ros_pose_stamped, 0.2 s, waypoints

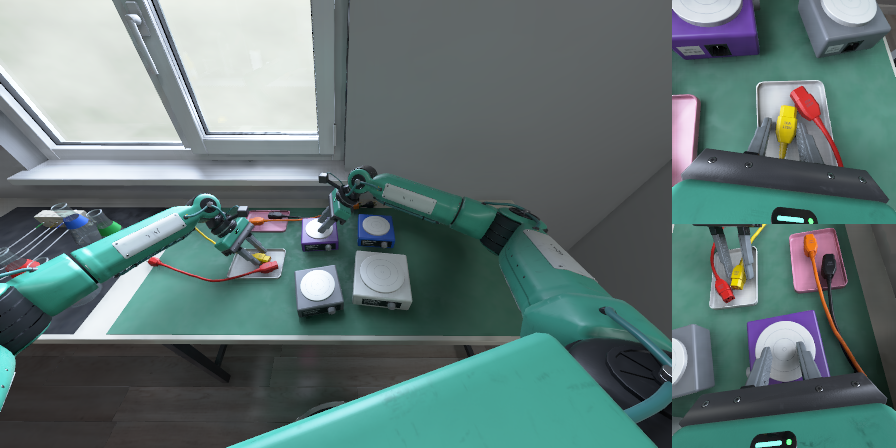R 650 -124 67, 12 58 -81, 98 -21 0, 36. L 616 89 21, -29 -50 -82, -87 49 0, 37. Base. Camera 131 -21 581, 69 -20 -70, -28 -96 0
right_pose: {position: {x: 0.6504, y: -0.1241, z: 0.0675}, orientation: {x: -0.738, y: -0.600, z: -0.241, w: 0.195}}
right_gripper: {position: 0.0365}
left_pose: {position: {x: 0.6159, y: 0.0886, z: 0.0206}, orientation: {x: 0.479, y: -0.823, z: 0.153, w: 0.263}}
left_gripper: {position: 0.0368}
base: {forward: 0.0000, left: 0.0000, turn_left: 0.000}

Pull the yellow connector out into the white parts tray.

right_pose: {position: {x: 0.6499, y: -0.1271, z: 0.0785}, orientation: {x: -0.741, y: -0.602, z: -0.229, w: 0.188}}
right_gripper: {position: 0.0367}
left_pose: {position: {x: 0.6170, y: 0.0879, z: 0.0265}, orientation: {x: 0.479, y: -0.823, z: 0.154, w: 0.262}}
base: {forward: 0.0000, left: 0.0001, turn_left: 0.000}
